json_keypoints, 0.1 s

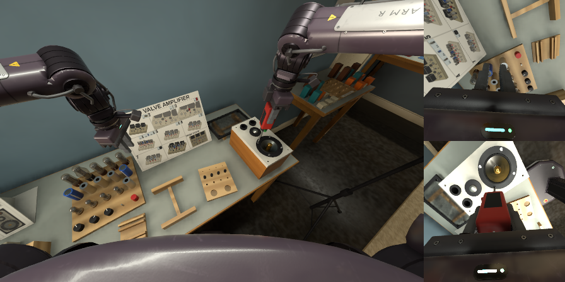R 534 -215 1143, 0 1 -100, -100 0 0, 42. L 426 303 1090, 0 0 -100, -100 0 0, 18. Base. Head 0 52. Camera 129 1 1508, 62 0 -79, 0 -100 0
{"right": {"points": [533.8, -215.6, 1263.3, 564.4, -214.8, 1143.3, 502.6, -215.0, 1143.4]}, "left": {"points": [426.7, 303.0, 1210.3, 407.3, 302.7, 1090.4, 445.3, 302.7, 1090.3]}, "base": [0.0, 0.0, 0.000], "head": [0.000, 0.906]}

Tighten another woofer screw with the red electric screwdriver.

{"right": {"points": [533.4, -216.7, 1255.1, 559.4, -214.8, 1135.1, 507.4, -215.1, 1135.1]}, "left": {"points": [427.4, 303.1, 1210.5, 408.0, 302.7, 1090.5, 445.9, 302.7, 1090.4]}, "base": [0.0, 0.2, 0.000], "head": [-0.003, 0.905]}
